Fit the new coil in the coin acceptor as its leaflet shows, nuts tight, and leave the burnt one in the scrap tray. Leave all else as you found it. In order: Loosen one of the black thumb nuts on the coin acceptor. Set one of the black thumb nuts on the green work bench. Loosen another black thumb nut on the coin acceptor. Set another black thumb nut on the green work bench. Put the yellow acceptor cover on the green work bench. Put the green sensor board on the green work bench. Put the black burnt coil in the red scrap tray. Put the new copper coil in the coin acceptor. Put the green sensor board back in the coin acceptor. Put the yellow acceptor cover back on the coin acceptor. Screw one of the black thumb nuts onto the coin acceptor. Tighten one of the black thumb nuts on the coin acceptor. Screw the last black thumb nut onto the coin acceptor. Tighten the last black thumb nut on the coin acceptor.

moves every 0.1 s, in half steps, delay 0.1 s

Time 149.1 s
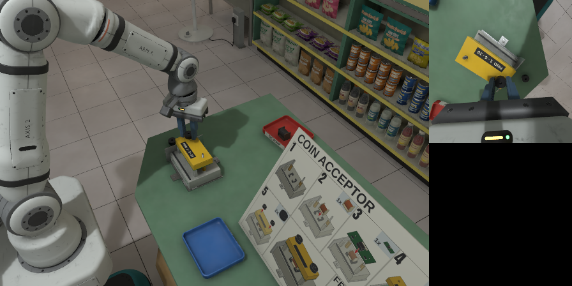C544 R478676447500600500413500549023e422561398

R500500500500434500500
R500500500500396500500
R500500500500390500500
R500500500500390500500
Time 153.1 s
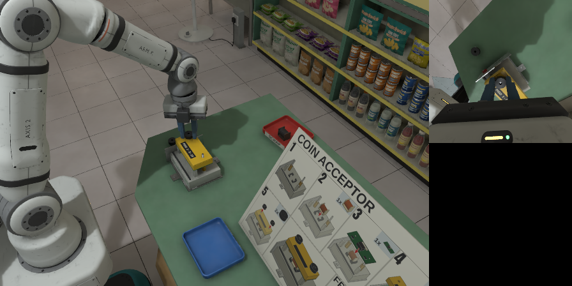C544 R478676447500600500596500472023e422561398

R500498500502608499500
R500498500502608499500
R500498500502606499500
R500498500502606499500
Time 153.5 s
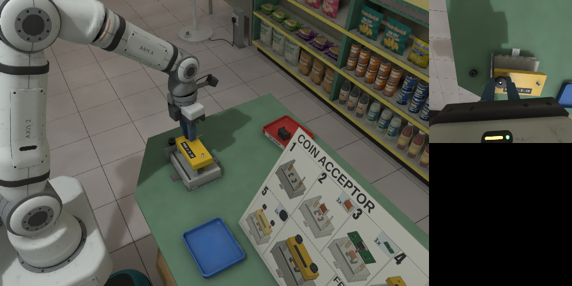C544 R478676447500600500555500416023e422562398

R500498500502606499500
R500498500502606499500
R500498500502600499500
R500498500502574499500
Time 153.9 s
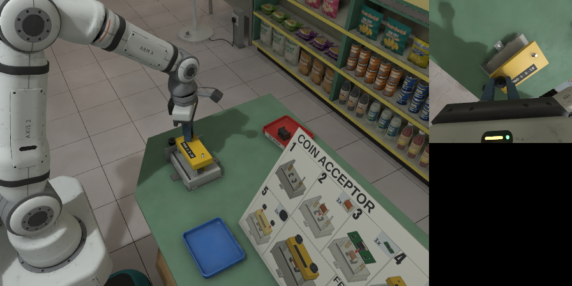C544 R478676447500600500470500405023e422561398

R500498500502544499500
R500498500502530499500
R500498500502528499500
R500498500502528499500
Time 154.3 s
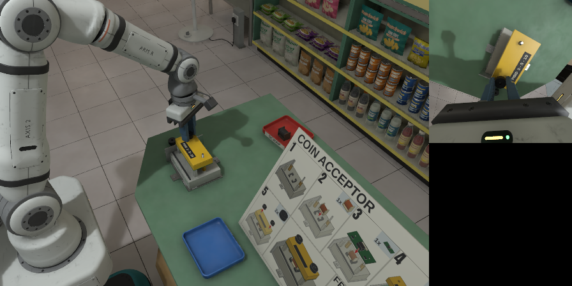C544 R478676447500600500447500415023e422561398

R500498500502528499500
R500498500500528500500
R500498500500526500500
R500498500502520499500
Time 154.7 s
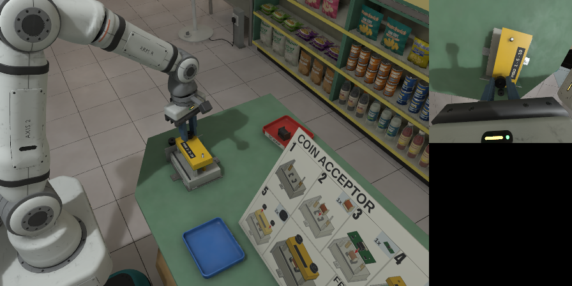C544 R478676447500600500429500430023e422561398

R500498500502512499500
R500498500500510500500
R500498500500510500500
R500498500500510500500
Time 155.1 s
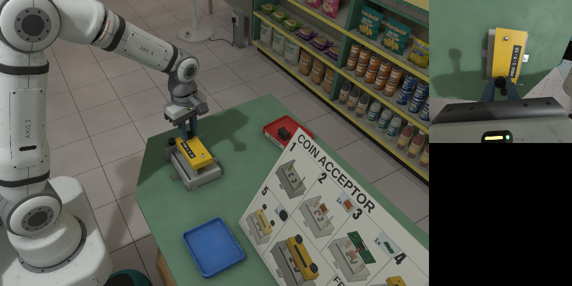C544 R478676447500600500424500435023e422561398

R500498500500510500500
R500498500502510499500
R500498500502510499500
R500498500500510500500
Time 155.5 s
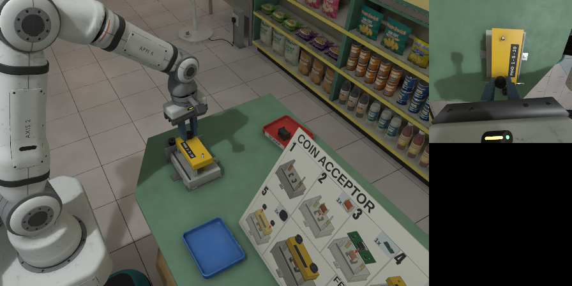C544 R478676447500600500419500442023e422561398

R500498500500510500500
R500498500502510499500
R500498500502510499500
R500498500500510500500
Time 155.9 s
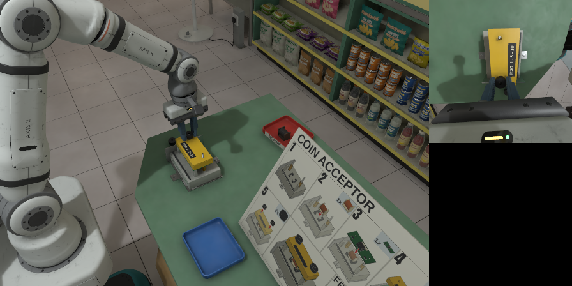C544 R478676447500600500416500447023e422561398

R500500500500500500500
hold
hold
hold
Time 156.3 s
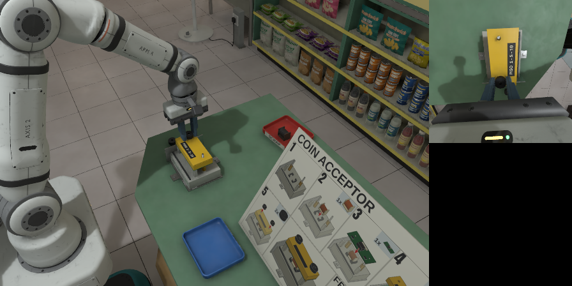C544 R478676447500600500415500448023e422561398

hold
R500500500500498500513
hold
hold
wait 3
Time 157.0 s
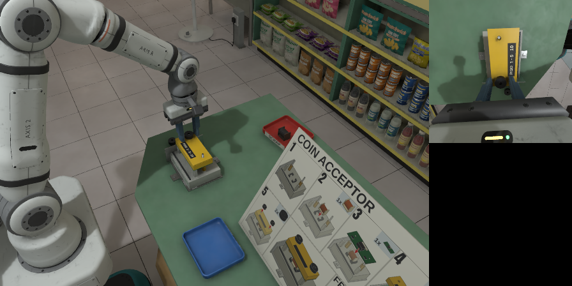C544 R478676447500600500415500447036e422562398

R500484500500496500500
R498470501500492500500
R495474504500482500500
R492484506500470500500
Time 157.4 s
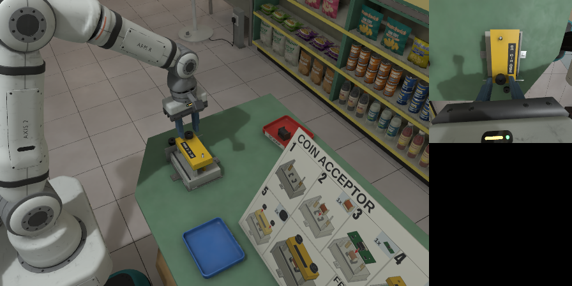C544 R477672448500600500419500441036e420561397

R488490514500464500500
R480492520500464500500
R475494527500464500500
R470496530500466500500
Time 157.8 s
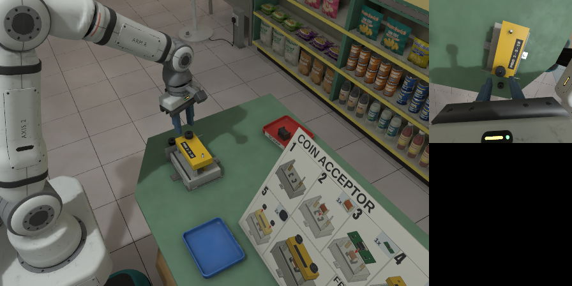C544 R474670451500600500436500424036e419560397

R470498530500466500500
R472500529500466500500
R478502527500466500500
R480506523500464500500
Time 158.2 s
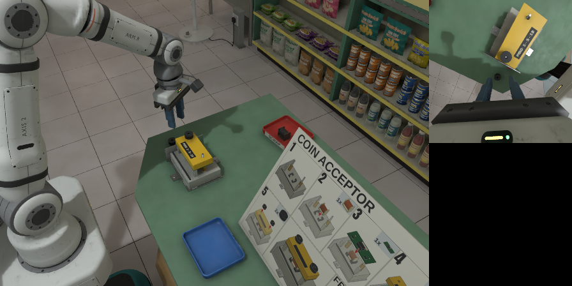C544 R468670458501600500461500408036e417560399

R482510519500464500500
R483514518500464500500
R487516515501464502500
R487520513501466502500
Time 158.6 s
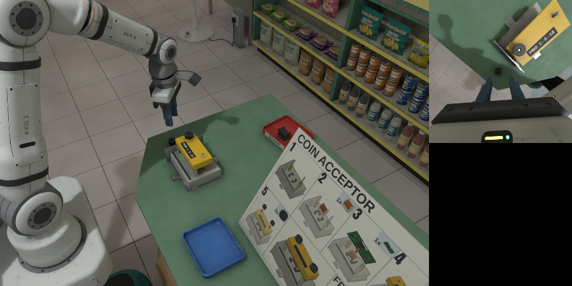C544 R464673462501600500484500401036e417561401

R490522510500466500500
R492526509500464500500
R495530506500464500500
R495534504500466500500
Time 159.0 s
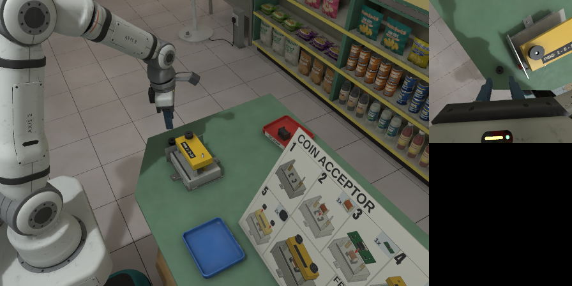C544 R462678464500600500511500401036e418562404

R497538502500474500500
R498546501500482500500
R500550500
R500546500
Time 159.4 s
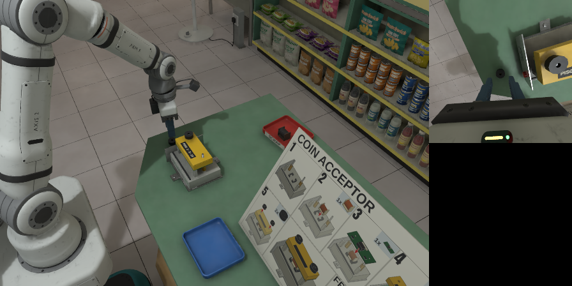C544 R462689464500600500529500404036e422565410

R500526500
R500508500
hold
hold
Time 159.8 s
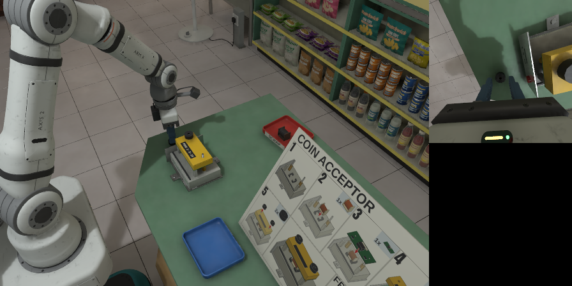C544 R462692464500600500528500404036e424566412

R500508500500514500500
R500516500500528500500
R500526500500522500500
R500530500
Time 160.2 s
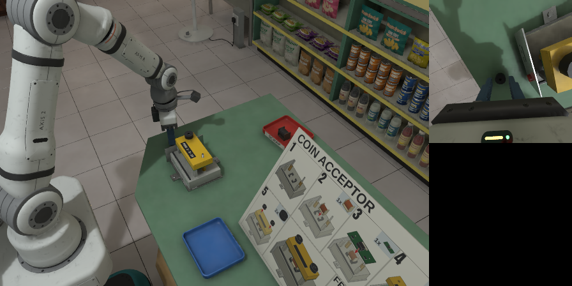C544 R462695464500600500516500401036e424567413

R500520500
hold
hold
R500498500500500500482
hold
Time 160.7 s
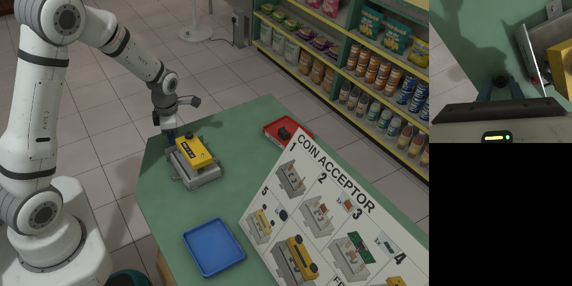C544 R462698464500600500515500401036e426569415

hold
hold
hold
hold
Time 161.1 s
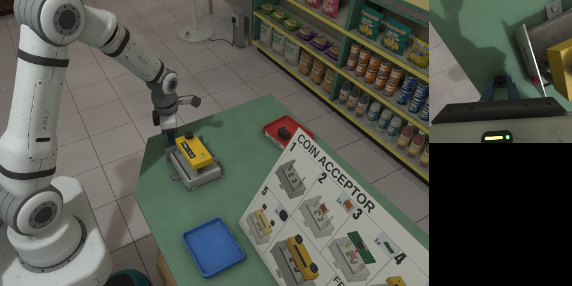C544 R462698464500600500515500401025e426569415

hold
R499500498500500500492
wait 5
R500478500
R500452500
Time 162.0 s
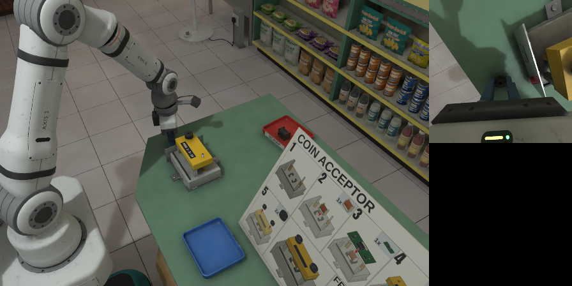C544 R462698464500600500515500401025e426569415

R500428500
R500416500500496500500
R504410495500488500500
R511412484500478500500
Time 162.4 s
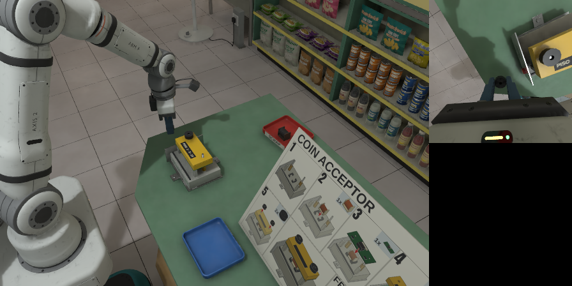C544 R462681464501600501517500402025e420564408

R527428464500472500500
R542450443498472501500
R550474428498474501500
R554492423499476498500
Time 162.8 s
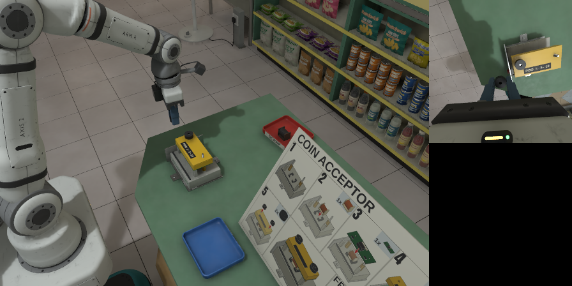C544 R469668455500600501537501407025e416560397

R557500420499476498500
R557502420499476498500
R556506422499478498500
R552510427499480498500
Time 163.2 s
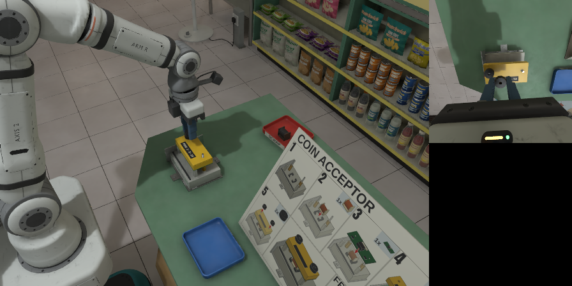C544 R481667438500600501553501415025e417559391

R538520448497482500500
R522526470497484500500
R510518487499490498500
R502506496
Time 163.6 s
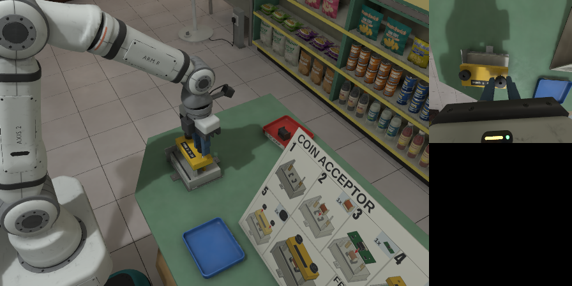C544 R488672428500600500563500423025e422560390

hold
hold
hold
R500504500
R500506500500492500500
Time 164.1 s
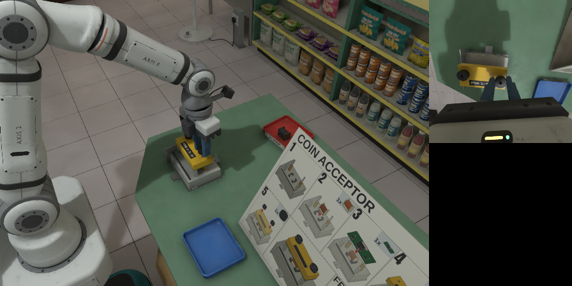C544 R488672428501600500564500423025e422560390

R500506500500456500500
R500504500500416500500
R500504500500396500500
R500504500499392498500
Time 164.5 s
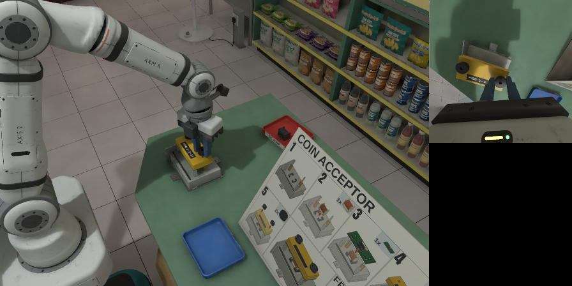C544 R488673428500600501585500448025e423560390

R500504500499392498500
R500502500499392498500
R501502502500394500500
R498502501500394500500
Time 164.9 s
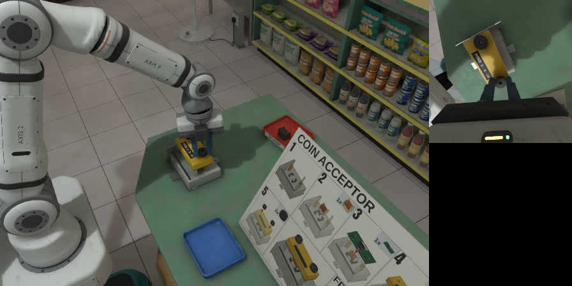C544 R488674428501600500593499536025e423560391

R500504500499392498500
R500504500499392498500
R500504500500392500500
R500502500500400500500
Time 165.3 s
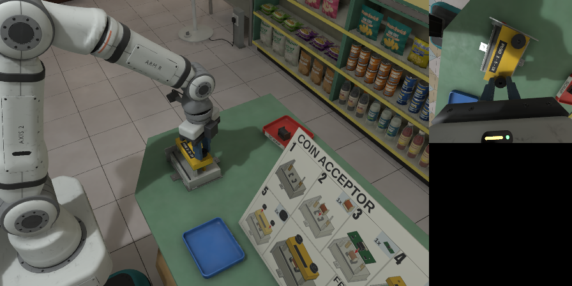C544 R488675428501600500548499588025e424560391

R500502500500436500500
R500502500500476500500
hold
hold
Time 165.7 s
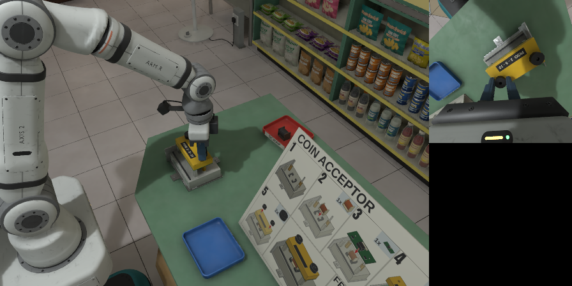C544 R488675428500600500502500600024e424560391

R500502500500542500504
R500502500500586500500
R500502500500604500500
R500502500500606500500
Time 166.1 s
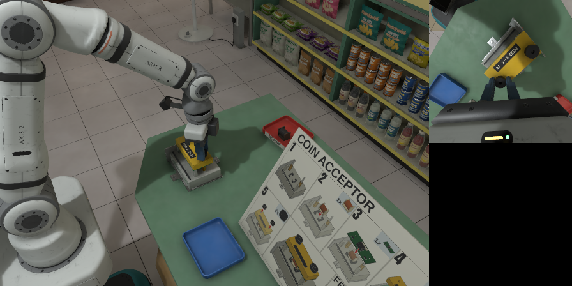C544 R488675428500600501532499595024e424560391

R500502500500608500500
R500502500501608502500
R500502500501608502500
R500502500500608500500
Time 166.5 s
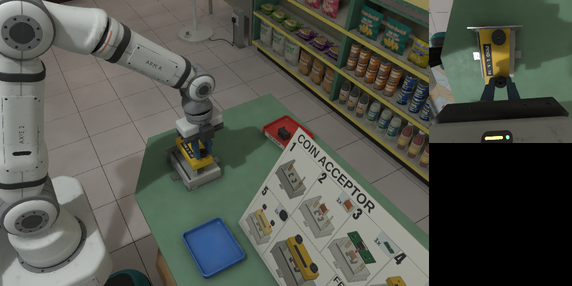C544 R488675428501600500590499544024e424560391

R500502500500606500500
R500502500501606502500
R500502500503608500500
R500502500500608500500
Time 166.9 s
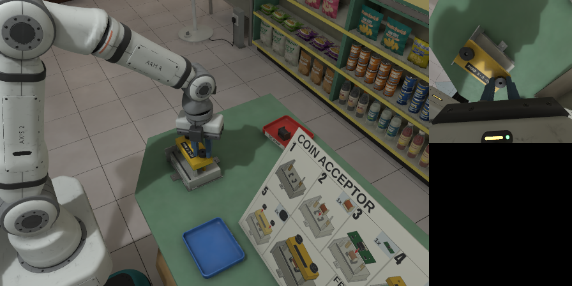C544 R488675428500600500595500468024e424560391

R500502500500606500500
R500502500500606500500
R500502500503606500500
R500502500503606500500
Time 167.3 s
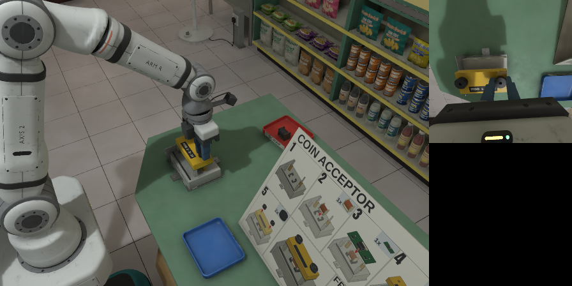C544 R488675428501600500543500410023e424561391

R500502500501606502500
R500502500501606502500
R498502501503606500500
R498502501503606500500
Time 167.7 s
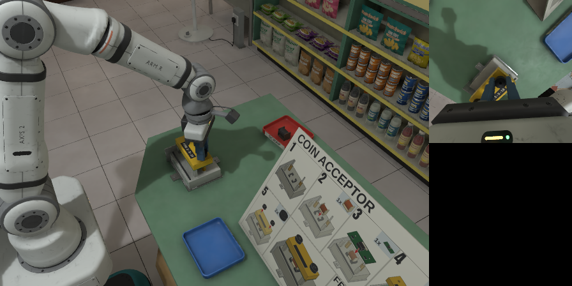C544 R488675428501600500457500410023e424560391

R498502501503606500500
R498502501503606500500
R498502501503606500500
R500502500502604499500
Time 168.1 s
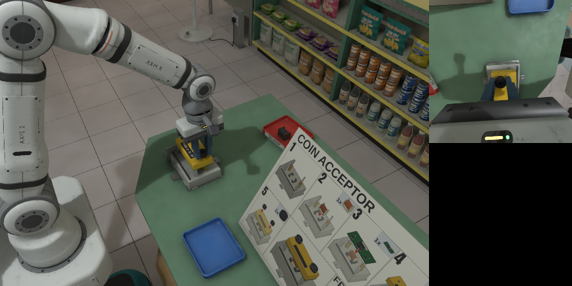C544 R488675428500600500409500459023e424561391

R501502502502604499500
R501502502503606500500
R501502502502606499500
R501502502502590499510
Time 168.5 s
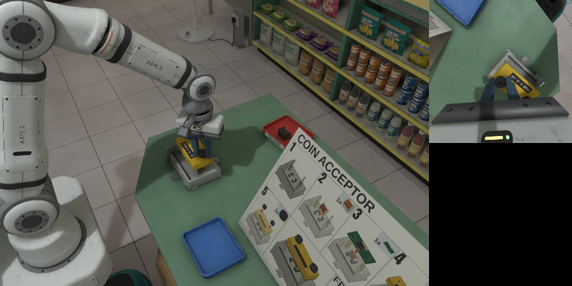C544 R488675428500600500406500535023e424561391

R501502502500516500508
R501502502500436500500
R500500500500396500500
R499498498502390499500
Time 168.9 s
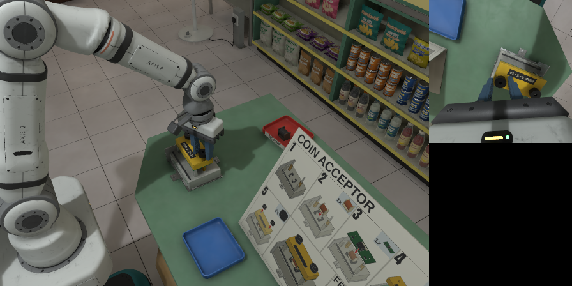C544 R489676428500600500412500547031e424561391

R500500500502390499500
R500500500499390498500
R500500500499390498500
R500498500500388500500
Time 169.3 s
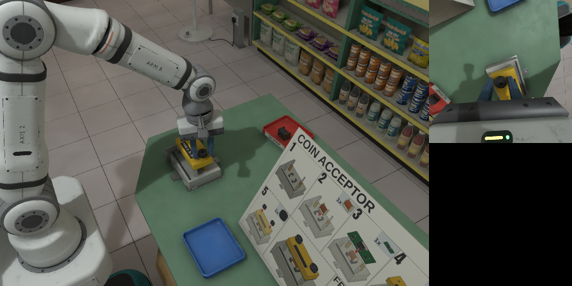C544 R489676428501600500406501467031e424561391

R500500500498388501500
R500500500498390501500
R500500500500390500500
R499500498500390500500
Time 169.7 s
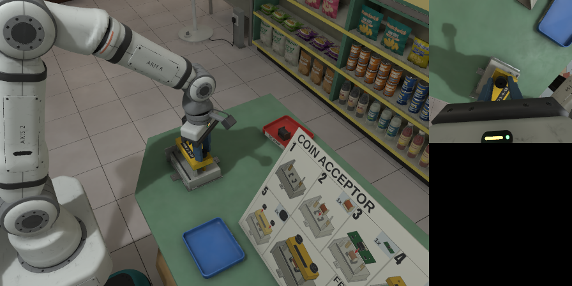C544 R488675428500600500462500408031e424561391

R499500498499390498500
R500500500499390498500
R500498500500390500500
R500498500500390500500
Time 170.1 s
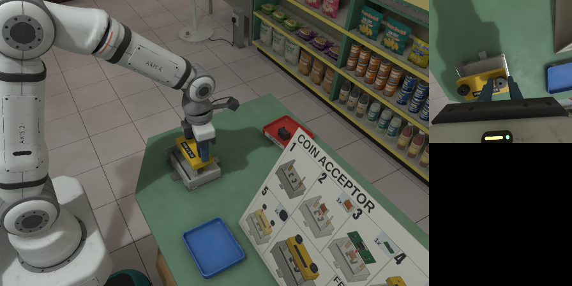C544 R488676428501600500543500409031e424561391

R500500500499390498500
R500500500499390498500
R500500500498388501500
R500500500498390501500
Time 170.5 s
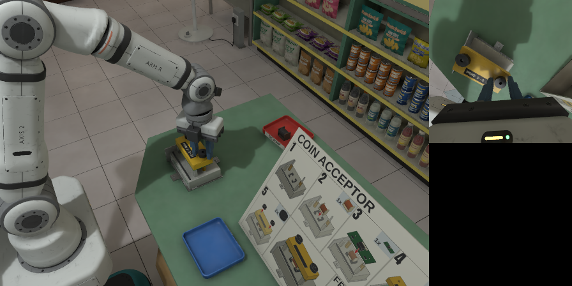C544 R488675428501600501596499471031e424560391

R500500500499390498500
R500498500499390498500
R500498500500390500500
R500500500500390500500
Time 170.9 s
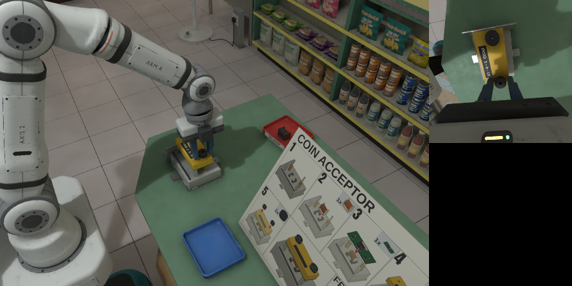C544 R488675428501600500580500560031e424561391

R500500500500390500500
R500500500500388500500
R500500500500388500500
R500500500499398498500
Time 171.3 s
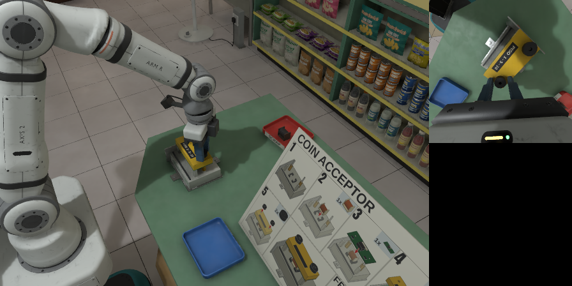C544 R488675428500600500520500598031e424561391

R500500500499436498500
hold
hold
hold
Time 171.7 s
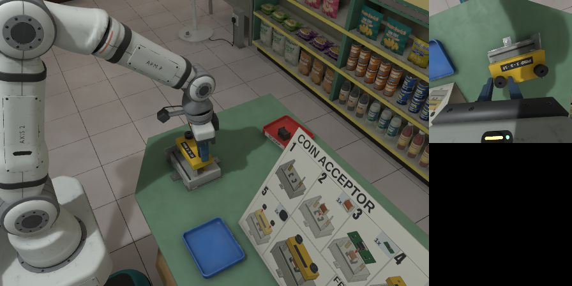C544 R489675428501600500471500596031e424561391

R499498498501546502488
R500500500501592502500
R500500500500610500500
R500500500500610500500
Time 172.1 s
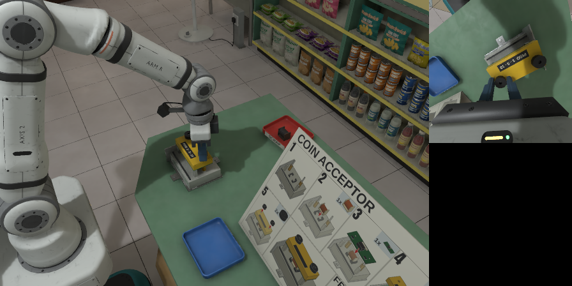C544 R489675428500600500504500600024e424561391

R500500500500610500500
R500500500500610500494
R500500500500610500500
R500500500500612500500
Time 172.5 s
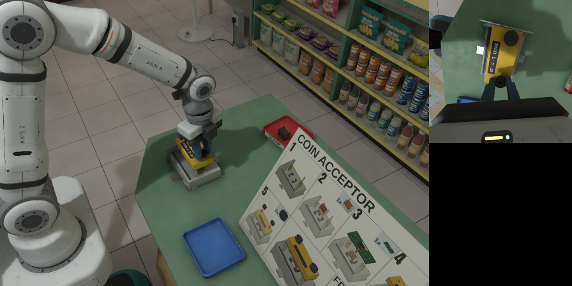C544 R488675428500600500583500556023e424561391

R501500502502612499500
R501500502502610499500
R501500502502610499500
R501500502502610499500
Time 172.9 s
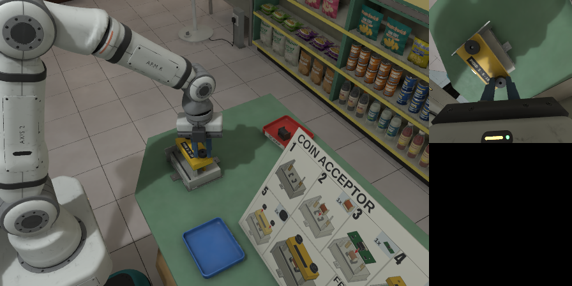C544 R488675428500600500599500486023e424561391

R501500502503610500500
R501500502502610499500
R501500502502612499500
R501500502503612500500
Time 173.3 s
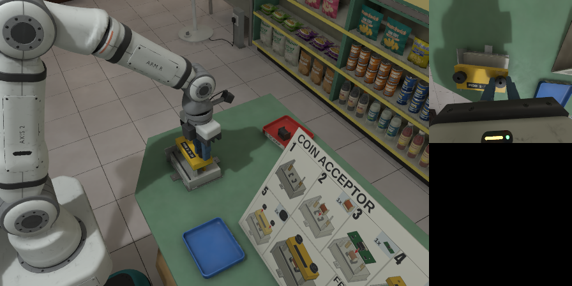C544 R488675428500600500556500417023e424561391

R501500502502610499500
R501500502502610499500
R501500502502610499500
R503500500502610499500
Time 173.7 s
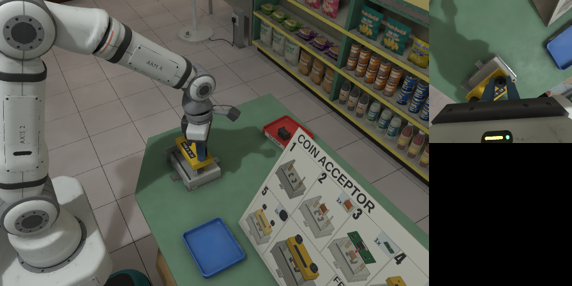C544 R488675428500600500477500403023e424561391

R502500499502610499500
R502500499502610499500
R502500499502612499500
R502500499502612499500
